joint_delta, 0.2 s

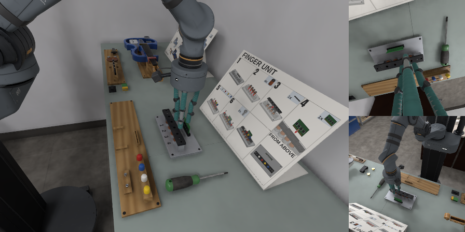R joints 33 -29 43 91 -14 53 -48, 604 -111 97, 0 0 -100, 51 -86 0, 32. Torso joints 820. Base. Camera 405 -547 493, 29 73 -62, 95 -30 8

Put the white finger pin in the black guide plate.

R580454462582515452479499 B500500500
